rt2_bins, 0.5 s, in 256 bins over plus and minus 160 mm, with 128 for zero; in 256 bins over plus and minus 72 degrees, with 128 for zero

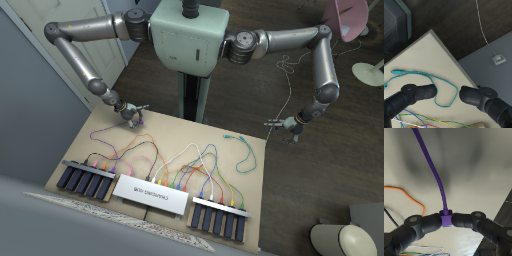R 342 -205 56, -7 41 -91, -100 -4 6, 10, tips 0 -16 129, 23 98 134, 0 11 131, -23 103 128. L 257 568 137, 19 -14 -97, 63 78 1, 25, tips 0 22 129, 23 -103 129, 0 -20 131, -23 -100 131. Base. Camera 764 182 966, -46 -8 -89, -26 96 5

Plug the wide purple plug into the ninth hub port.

0 185 176 147 129 128 61 255 128 128 128 128 128 128 128 128 128 128 128 128 128 128 128 128 128 128 204 128 128 128 128 128 128 128 128 128 128 128 128 128 128 128
